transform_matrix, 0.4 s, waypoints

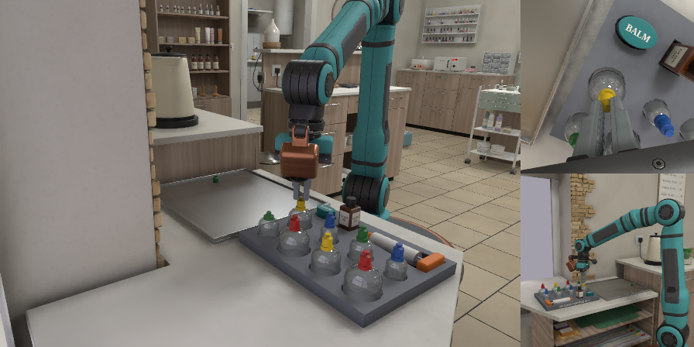R 516 350 814, 0 0 -100, -82 58 0, 9. Camera 903 1016 1096, -38 -87 -30, -92 40 2
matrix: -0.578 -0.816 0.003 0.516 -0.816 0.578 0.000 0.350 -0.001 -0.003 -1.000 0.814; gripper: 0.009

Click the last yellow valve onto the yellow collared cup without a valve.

matrix: -0.578 -0.816 0.001 0.515 -0.816 0.578 0.001 0.350 -0.002 -0.001 -1.000 0.797; gripper: 0.000
